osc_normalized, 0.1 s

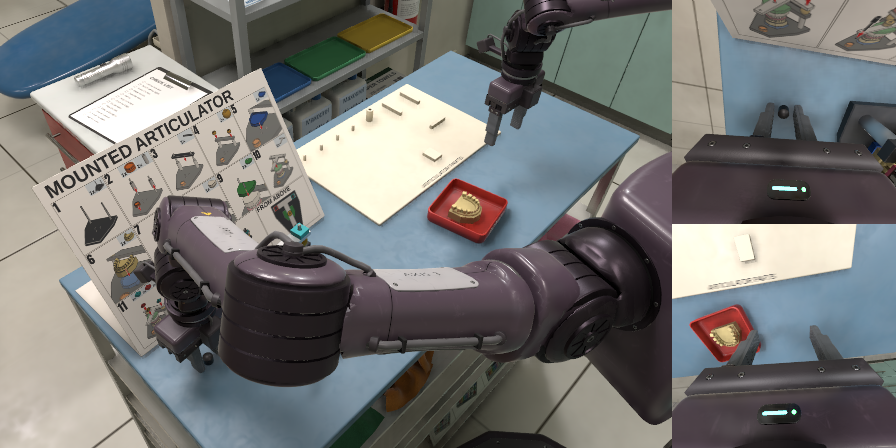R 529 -121 117, 0 0 -100, 27 -96 0, 73. L 361 549 14, 0 0 -100, 43 -91 0, 27. Base. Camera -143 589 791, 62 -32 -72, -44 -90 1

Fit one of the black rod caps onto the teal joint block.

[0.000, 0.000, 0.000, 0.000, 0.000, 0.000, -0.33, 0.000, 0.000, 0.000, 0.000, 0.000, 0.000, 1.00, 0.000, 0.000, 0.000]
